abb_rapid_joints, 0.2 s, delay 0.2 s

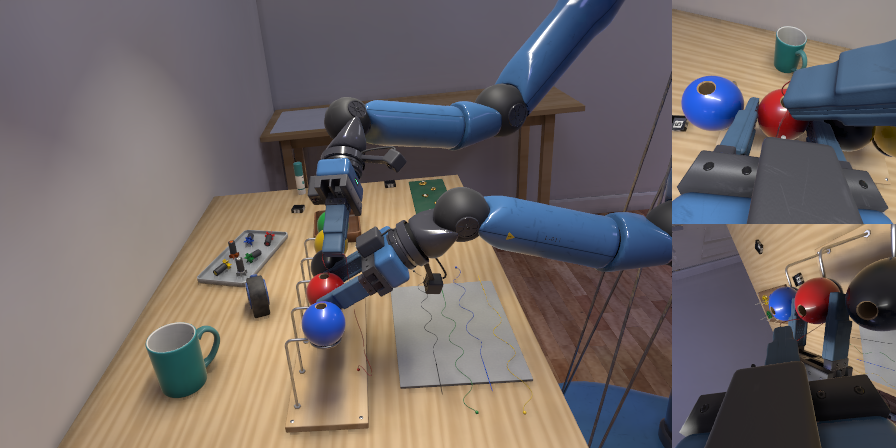R joints -24 44 61 41 -72 40, 665 201 231, 19 77 -61, -20 -58 -79, 0. L joints 1 9 100 5 -48 -5, 679 208 162, 87 -5 -49, -6 -100 0, 59. Torso joints 689. Camera 641 879 591, 2 -90 -43, -99 3 -11
T_ROB_R: MoveAbsJ [-24.3,44.4,60.9,40.8,-72.2,40.5], vmax, fine, tool0;
T_ROB_R: g_MoveTo 0.0;
T_ROB_L: MoveAbsJ [0.5,8.9,100.3,4.6,-48.4,-4.8], vmax, fine, tool0;
T_ROB_L: g_MoveTo 58.7;
Set_torso [689.3];

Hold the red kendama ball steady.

T_ROB_R: MoveAbsJ [-24.3,43.9,58.4,41.4,-69.8,38.4], vmax, fine, tool0;
T_ROB_R: g_MoveTo 0.4;
T_ROB_L: MoveAbsJ [0.5,9.0,100.2,4.6,-48.4,-4.8], vmax, fine, tool0;
T_ROB_L: g_MoveTo 49.4;
